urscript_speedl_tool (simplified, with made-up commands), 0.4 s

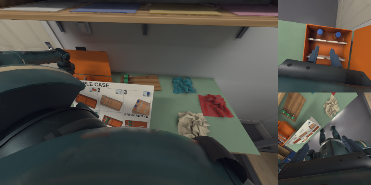R 128 -29 148, 0 100 0, 82 0 -57, 110. L -513 456 508, -38 92 7, 20 1 98, 36. Base. Head 35 50. Camera 573, 0 77 64, 100 0 0

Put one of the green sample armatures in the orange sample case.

right: speedl(in_tool([0.000, 0.000, 0.000, 0.00, 0.00, 0.00]), a=5)
right: rq_move(0)
left: speedl(in_tool([-0.013, 0.005, -0.005, -0.04, -0.03, 0.15]), a=5)
left: rq_move(164)
set_base([0.000, 0.000, 0.000])
set_head([0.00, 0.00])
